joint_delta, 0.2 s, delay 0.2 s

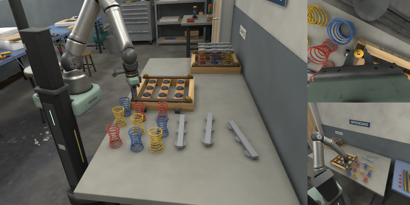R joints 33 28 -55 137 45 34 103, 90 -336 76, 0 -1 -100, 73 69 0, 29. Torso joints 489. Base. Camera -841 -911 628, 79 39 -48, 41 -91 -6

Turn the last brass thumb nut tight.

R487509483500516509556489 B500500500
